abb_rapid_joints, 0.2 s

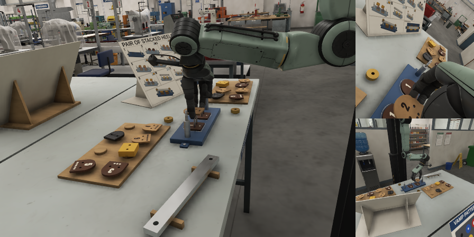R joints 2 -8 109 -38 -106 93, 394 -137 78, 0 -1 -100, -24 -97 1, 51, tips 20 21 149, 31 91 150, 8 90 150, -13 52 67. Torso joints 830. Base. Camera 370 649 368, 10 -92 -38, -99 -7 -7
MoveAbsJ [2.1,-7.6,109.2,-38.2,-106.4,92.5], vmax, fine, tool0;
g_MoveTo 50.8;
Set_thumb [19.8,20.7,148.6];
Set_index [30.9,91.0,149.9];
Set_middle [7.9,90.3,149.8];
Set_ring [-13.3,52.1,67.0];
Set_torso [829.5];
Set_base [0.0,0.0,0.0];

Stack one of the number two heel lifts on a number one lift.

MoveAbsJ [2.2,-7.4,109.0,-38.0,-106.4,92.3], vmax, fine, tool0;
g_MoveTo 36.1;
Set_thumb [20.7,36.5,146.4];
Set_index [30.5,82.8,148.8];
Set_middle [8.3,81.9,147.8];
Set_ring [-13.3,52.2,67.0];
